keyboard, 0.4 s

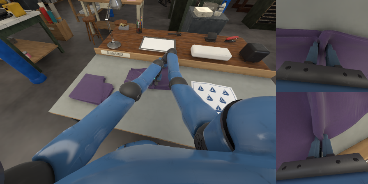R 184 618 711, -36 91 23, -89 -40 20, 10. L 135 623 521, 1 100 9, -98 -1 22, 25. Base. Head -11 55. Camera 1461, 0 82 57, 100 0 0

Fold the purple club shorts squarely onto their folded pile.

R> x4 L> f1 x12
